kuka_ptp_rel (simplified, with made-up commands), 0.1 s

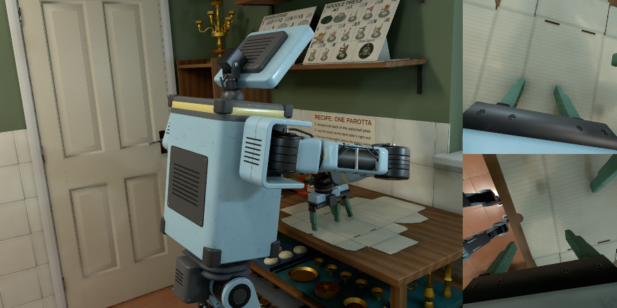R joints 88 22 -102 111 70 -79 3, 353 -48 54, 5 0 -100, 100 0 5, 98. L joints 77 20 -86 71 88 -59 -44, 515 25 18, 1 -43 -90, -100 0 -1, 59. Torso joints 508. Base. Camera -680 -1137 650, 50 84 -21, 85 -53 -7

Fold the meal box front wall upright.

R: PTP_REL {A1 0.00, A2 -0.05, A3 -0.01, A4 0.04, A5 -0.02, A6 -0.04, A7 0.09}
L: PTP_REL {A1 -0.01, A2 0.10, A3 0.00, A4 0.16, A5 -0.03, A6 0.03, A7 0.06}
L: GRIP(60.0)
